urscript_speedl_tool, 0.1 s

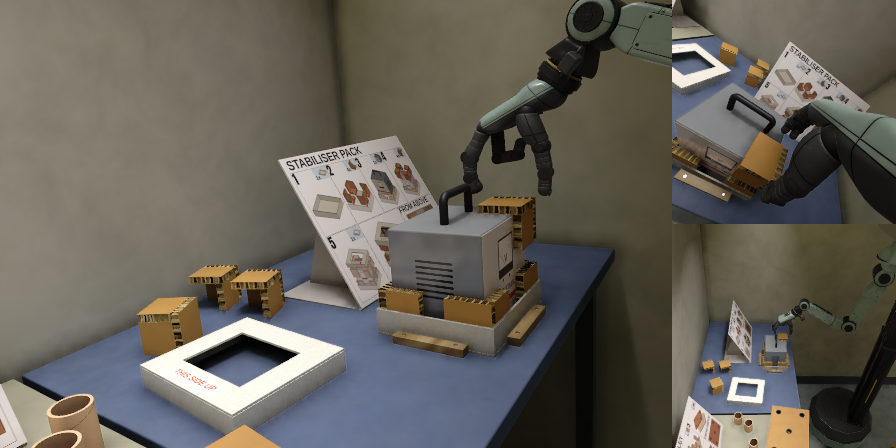R 263 148 836, -4 100 -2, -78 -2 62, 95, tips 20 -1 149, 30 113 150, 8 113 150, -13 48 79. Base. Camera 354, -2 22 98, 99 10 0

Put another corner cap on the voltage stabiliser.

speedl(in_tool([-0.037, 0.016, -0.056, 0.02, 0.10, 0.63]), a=5)
rq_move(45)
set_thumb([0.000, 0.000, 0.000])
set_index([0.000, 0.000, 0.000])
set_middle([0.000, 0.000, 0.000])
set_ring([0.000, 0.000, 0.000])
set_base([0.000, 0.000, 0.00])
